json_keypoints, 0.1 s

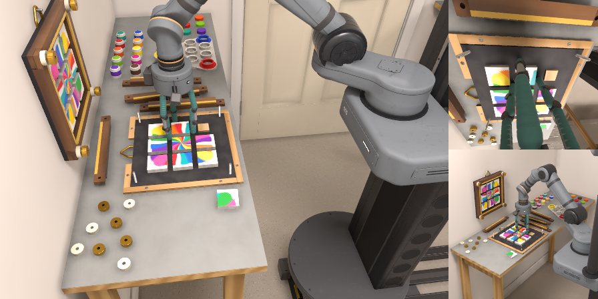R 572 -140 24, -1 0 -100, -70 -71 0, 64. Camera 544 667 700, -9 -72 -69, -99 12 0
{"arm": {"points": [572.6, -140.6, 144.0, 601.2, -110.3, 23.9, 542.2, -170.0, 24.1]}}

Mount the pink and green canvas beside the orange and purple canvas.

{"arm": {"points": [572.1, -138.3, 160.0, 603.8, -104.7, 39.8, 538.0, -171.4, 40.3]}}
